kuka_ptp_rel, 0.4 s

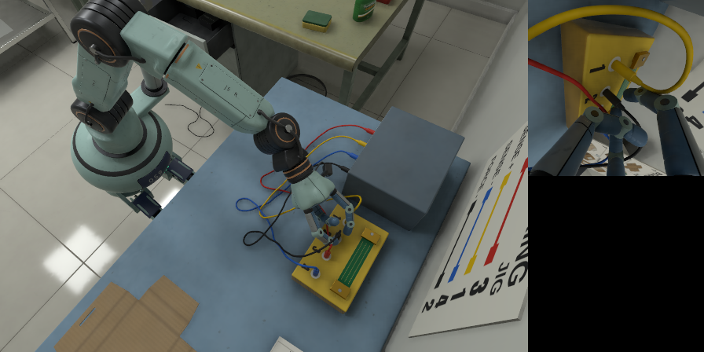R joints -13 17 97 -88 25 104, 681 46 66, 77 -24 -59, 56 -19 81, 29, tips 0 29 102, 18 9 146, -17 9 145. Torso joints 55. Base. Camera 723 -209 744, -33 37 -87, 81 58 -6

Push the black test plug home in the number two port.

PTP_REL {A1 -0.23, A2 -0.63, A3 0.61, A4 0.09, A5 0.21, A6 0.00}
GRIP(28.0)
SET_thumb({thumb_x 0.0, thumb_y -14.0, thumb_z 17.0})
SET_index({index_x 2.9, index_y 2.5, index_z 0.7})
SET_middle({middle_x -2.6, middle_y 1.9, middle_z 0.5})
